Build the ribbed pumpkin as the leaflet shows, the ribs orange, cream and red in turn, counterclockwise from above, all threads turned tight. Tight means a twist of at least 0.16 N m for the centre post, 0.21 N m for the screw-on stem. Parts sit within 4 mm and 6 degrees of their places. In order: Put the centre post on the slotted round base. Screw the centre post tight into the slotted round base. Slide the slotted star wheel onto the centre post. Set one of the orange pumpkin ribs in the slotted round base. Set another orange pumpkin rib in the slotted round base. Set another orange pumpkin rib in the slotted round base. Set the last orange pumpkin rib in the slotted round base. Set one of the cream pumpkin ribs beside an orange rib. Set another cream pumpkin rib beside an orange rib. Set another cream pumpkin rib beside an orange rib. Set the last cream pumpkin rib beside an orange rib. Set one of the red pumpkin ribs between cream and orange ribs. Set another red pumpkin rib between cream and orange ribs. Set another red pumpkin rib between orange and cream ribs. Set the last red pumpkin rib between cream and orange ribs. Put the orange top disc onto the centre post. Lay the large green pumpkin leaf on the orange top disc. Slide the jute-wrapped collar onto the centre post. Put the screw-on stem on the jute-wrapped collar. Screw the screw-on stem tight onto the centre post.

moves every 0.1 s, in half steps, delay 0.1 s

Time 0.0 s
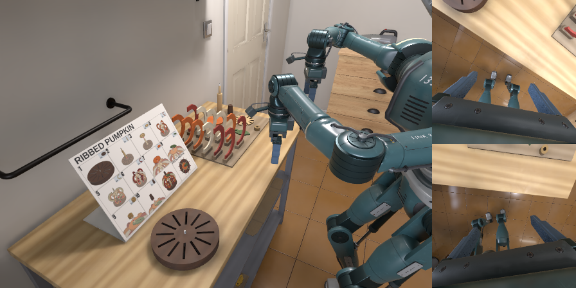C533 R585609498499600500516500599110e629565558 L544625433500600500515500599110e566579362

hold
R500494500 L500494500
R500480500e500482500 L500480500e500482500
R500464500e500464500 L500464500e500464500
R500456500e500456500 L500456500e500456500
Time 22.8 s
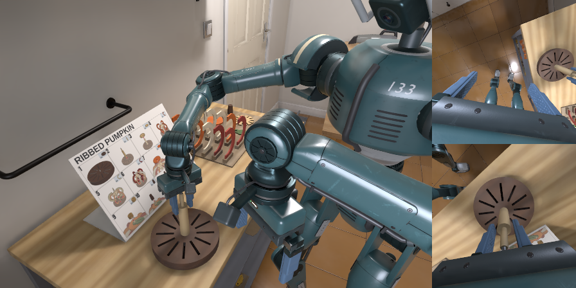C533 R473646394499600501436500423037e494582465 L517601325500600500451500587110e581561288

R500500500500382500500e496484499
R500500500500382500500
R499500502500382500500
R499500502500380500500
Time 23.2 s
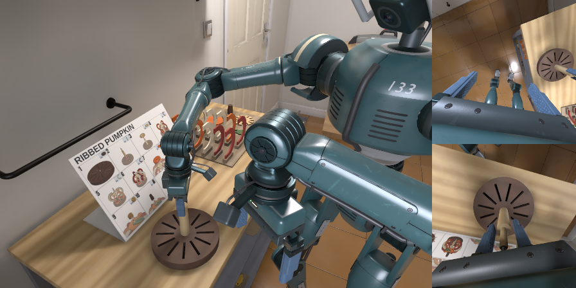C533 R473646394499600501519501402037e494580465 L517601325500600500451500587110e581561288

R500500500500380500500
R500500500500382500500
R500500500500382500500
R500500500500382500500
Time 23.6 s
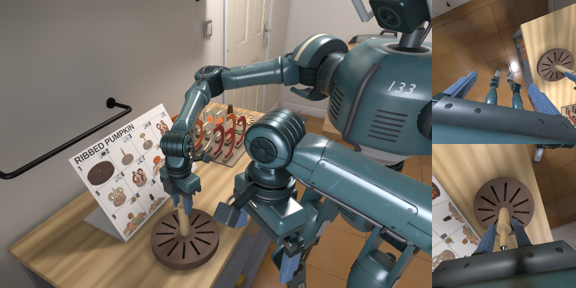C533 R473646394499600501588501452037e494579464 L517601325500600500451500587110e581561288

R500500500500382500500
R500500500500380500500e497488497
R500500500500380500500
R500500500500382500500
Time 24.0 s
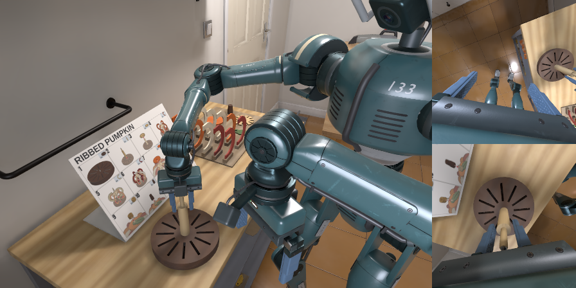C533 R473646394499600501593501538037e493577464 L517601325500600500451500587110e581561288

R502500501500382500500
R500500500500382500500
R500500500500382500500
R500500500500382500500
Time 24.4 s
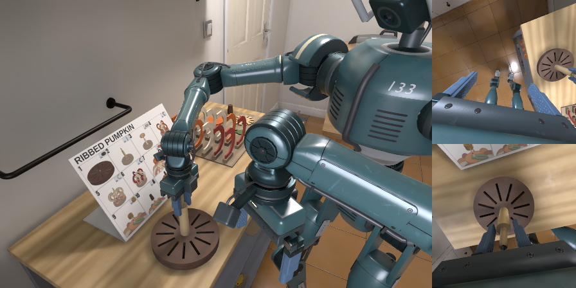C533 R473646394499600501530500595037e493576464 L517601325500600500451500587110e581561288

R500500500500380500500
R499500502500380500500e498490499
R500500500500382500500
R500500500500382500500
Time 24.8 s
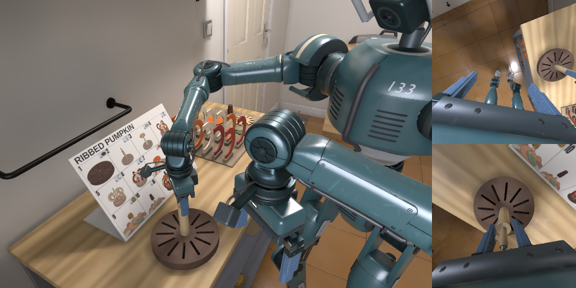C533 R473646394499600500445499584037e493574464 L517601325500600500451500587110e581561288

R500500500500390500500
R500500500502430501500
R500500500502474501500
R500500500500496500500
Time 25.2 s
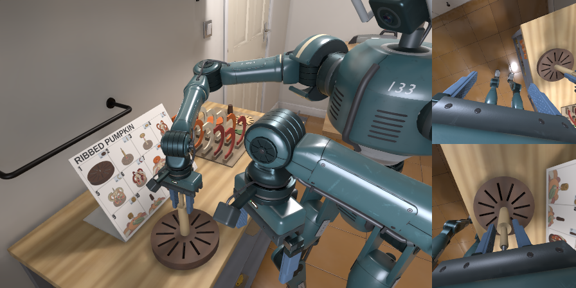C533 R473646394499600501410498544037e493574464 L517601325500600500451500587110e581561288

hold
R500500500500502500463
R500500500500506500500
R500500500500516500500
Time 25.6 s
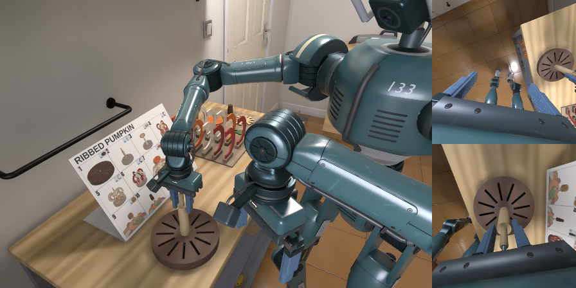C533 R473646394499600501411498546028e493574464 L517601325500600500451500587110e581561288

R500500500500554500500
R500500500500594500500
R500500500500614500500e500500500
R500500500500620500500
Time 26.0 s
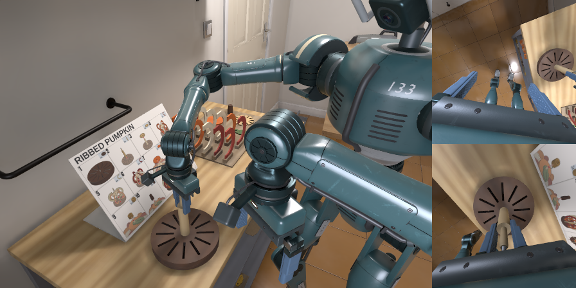C533 R473646394499600501451499587027e493574464 L517601325500600500451500587110e581561288

R500500500500620500500
R500500500500618500500
R499500502500618500500
R499500502500620500500
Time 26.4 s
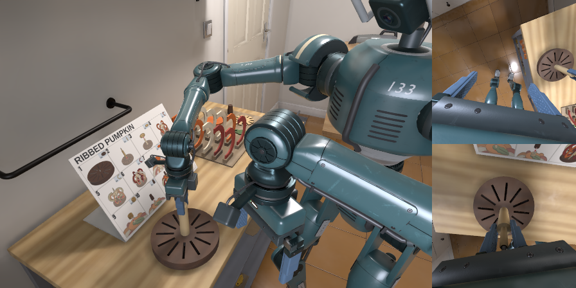C533 R473646394499600501537500593027e493576464 L517601325500600500451500587110e581561288

R499500502500620500500
R499500502499618502500e500500500
R499500502499618502500
R499500502500620500500
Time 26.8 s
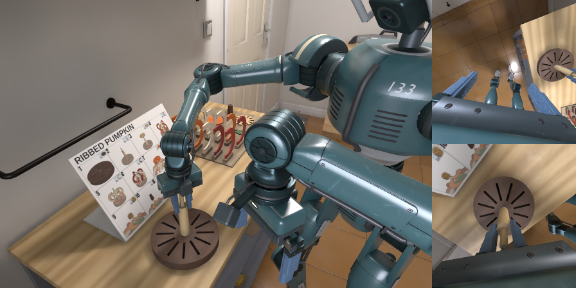C533 R473646394499600501595501531027e493577464 L517601325500600500451500587110e581561288

R501500503500620500500
R502500501500618500500
R502500501500618500500
R502500501500618500500
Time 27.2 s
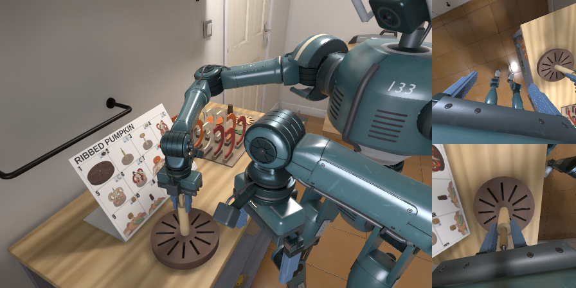C533 R473646394499600501584501446027e494579465 L517601325500600500451500587110e581561288

R502500501500620500500
R502500501500620500500
R503500499500618500500e500502500
R503500499500618500500
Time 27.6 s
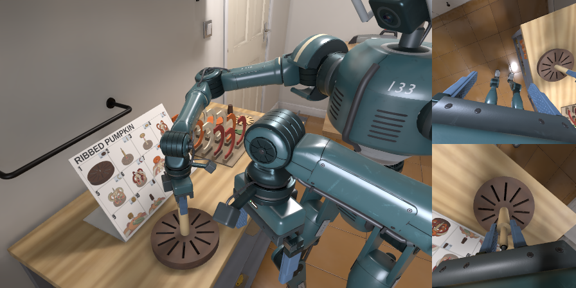C533 R473646394499600501511501401027e494580465 L517601325500600500451500587110e581561288

R503500499500618500500
R503500499500618500500
R503500499500618500500
R501500498499618502500
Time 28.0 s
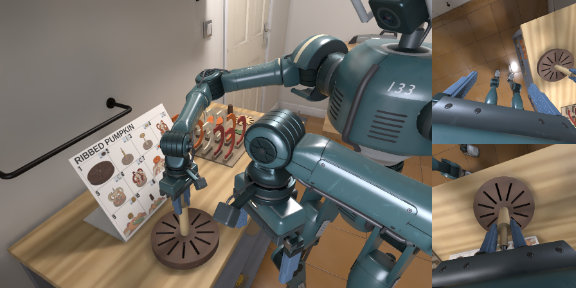C533 R473646394499600501430500428027e494582465 L517601325500600500451500587110e581561288

R501500496499618502500
R501500496498610499500
R501500496498570499500
R501500498498526499500
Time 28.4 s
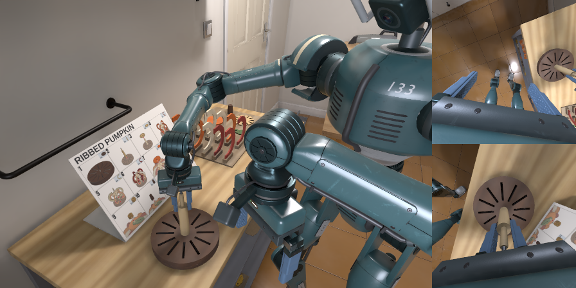C533 R473646394499600501400499493027e495584465 L517601325500600500451500587110e581561288

hold
hold
R501500498500496500510
R501500498500484500500
R501500498500444500500
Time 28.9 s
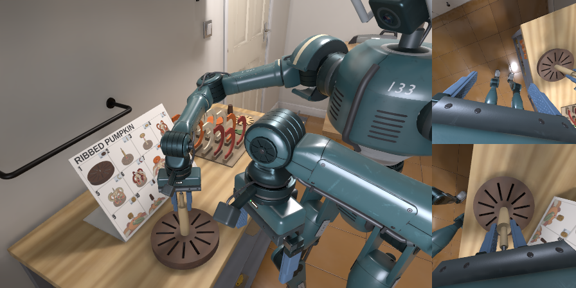C533 R473646394499600501400499493034e495584465 L517601325500600500451500587110e581561288

R500500500500404500500e497484503
R500500500500386500500
R500500500500382500500
R500500500500382500500
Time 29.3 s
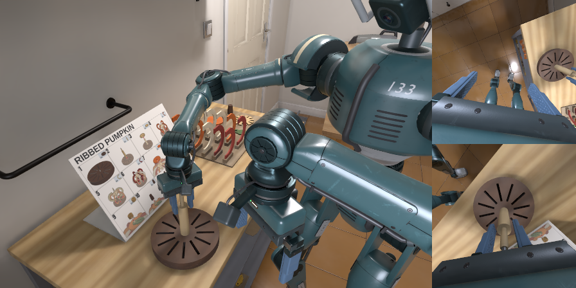C533 R473646394499600501428500431037e494582465 L517601325500600500451500587110e581561288

R499500502500382500500
R499500502500382500500
R500500500500382500500
R500500500500382500500
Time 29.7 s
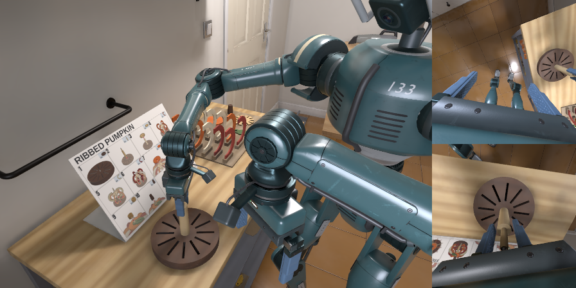C533 R473646394499600501508501400037e494580465 L517601325500600500451500587110e581561288

R500500500500380500500e497486501
R500500500500380500500
R500500500500382500500
R500500500500382500500
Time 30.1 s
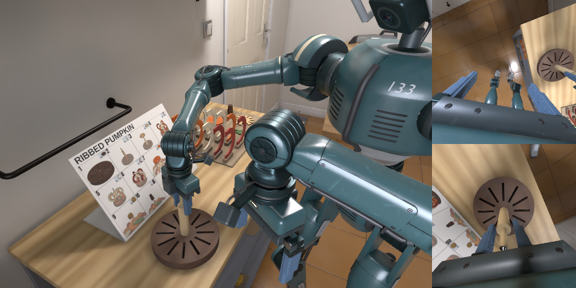C533 R473646394499600500582501443037e494578465 L517601325500600500451500587110e581561288

R499500502500382500500
R499500502500382500500
R500500500500382500500
R500500500500382500500
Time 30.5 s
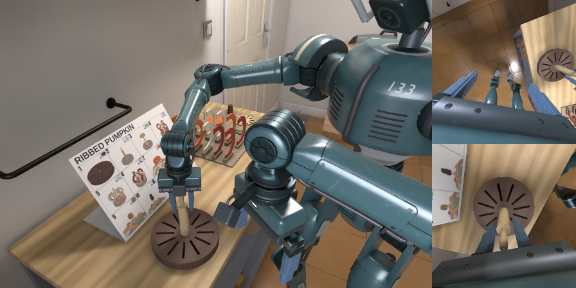C533 R473646394499600500596501527037e493577465 L517601325500600500451500587110e581561288

R500500500500382500500e497486497
R500500500500382500500
R500500500500380500500
R500500500500380500500
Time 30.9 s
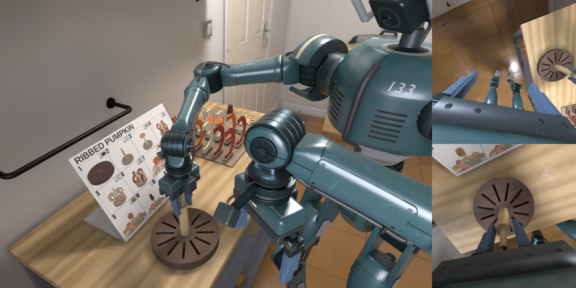C533 R473646394499600500541500591037e493575464 L518601325500600500451500587110e581561288

R500500500500382500500
R500500500500382500500
R500500500500382500500
R500500500500382500500
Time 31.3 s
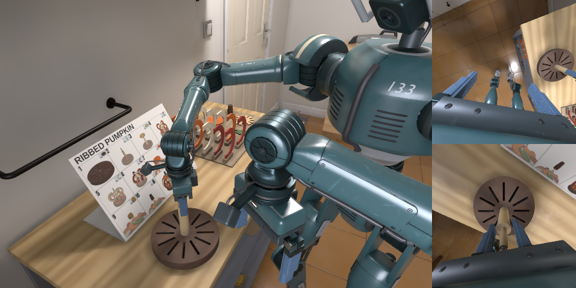C533 R473646394499600500455499589037e493574464 L517601325500600500451500587110e581561288

R500500500500390500500
R500500500500430500500
hold
R500500500500496500500
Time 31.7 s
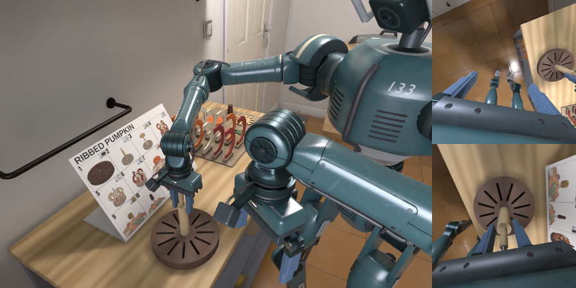C533 R473646394499600500411499545037e493574464 L517601325500600500451500587110e581561288

hold
hold
R500500500500506500463e499494497
R500500500500516500500e499494497
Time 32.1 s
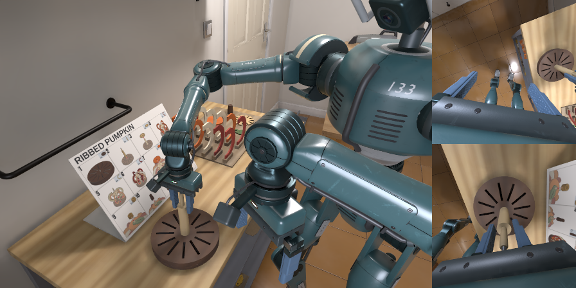C533 R473647394499600500411499545036e493574464 L517601325500600500451500587110e581561288

R500500500500554500500
R500500500500596500500
R500500500500616500500
R500500500500618500500
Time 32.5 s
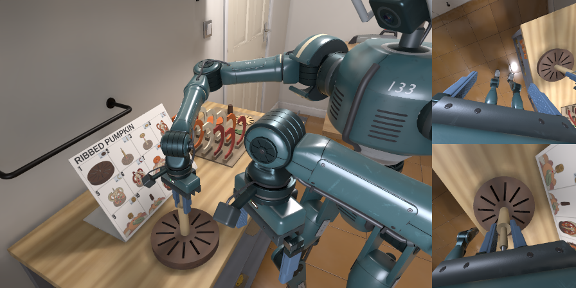C533 R473646394499600500443499582027e493574464 L517601325500600500451500587110e581561288

R500500500500618500500
R499500502500618500500
R499500502500620500500
R499500502500620500500e500500500
